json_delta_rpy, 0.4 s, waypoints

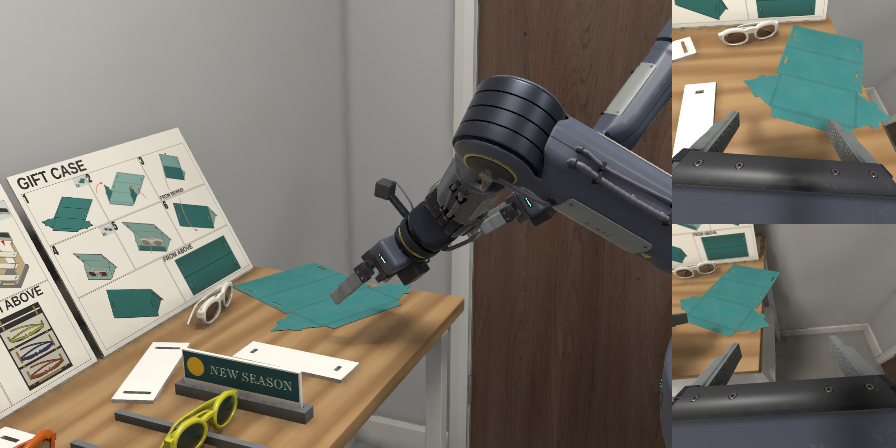R 510 -188 117, 82 2 -58, 2 -100 0, 110. L 619 69 79, 72 -14 -68, -20 -98 -1, 110. Base. Camera 66 1180 554, 45 -84 -29, -88 -47 -3

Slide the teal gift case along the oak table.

{"right": {"position": {"x": 0.0, "y": 0.0, "z": -0.1}}, "left": {"position": {"x": 93.1, "y": -73.5, "z": -35.8}, "rotation": {"roll": 0.3, "pitch": 3.2, "yaw": -8.4}}}
